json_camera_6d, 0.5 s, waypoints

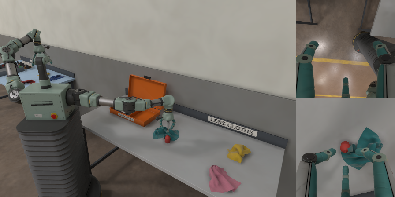R 143 228 1481, -1 90 43, 3 -43 90, 57, tips 0 -37 146, 32 18 147, -32 18 147. L -935 -320 1744, -1 90 43, 100 1 -1, 142, tips 0 82 147, 71 -41 147, -71 -41 147. Base. Camera 966, 1 -90 -43
{"right": {"position": [0.143, 0.228, 1.481], "rotation": [-1.000, -0.018, 0.022, 0.028, -0.434, 0.901], "gripper": 0.057, "thumb": [0.000, -0.037, 0.146], "index": [0.032, 0.018, 0.147], "middle": [-0.032, 0.018, 0.147]}, "left": {"position": [-0.935, -0.320, 1.744], "rotation": [0.012, -0.430, 0.903, 1.000, 0.012, -0.008], "gripper": 0.142, "thumb": [0.000, 0.082, 0.147], "index": [0.071, -0.041, 0.147], "middle": [-0.071, -0.041, 0.147]}, "base": [0.000, 0.000, 0.000]}

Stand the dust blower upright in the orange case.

{"right": {"position": [0.152, 0.298, 1.505], "rotation": [-0.997, 0.027, -0.079, -0.083, -0.431, 0.898], "gripper": 0.057, "thumb": [0.000, -0.037, 0.146], "index": [0.032, 0.018, 0.147], "middle": [-0.032, 0.019, 0.147]}, "left": {"position": [-0.935, -0.320, 1.743], "rotation": [0.012, -0.431, 0.902, 1.000, 0.012, -0.007], "gripper": 0.142, "thumb": [0.000, 0.082, 0.147], "index": [0.071, -0.041, 0.147], "middle": [-0.071, -0.041, 0.147]}, "base": [0.000, 0.000, 0.000]}
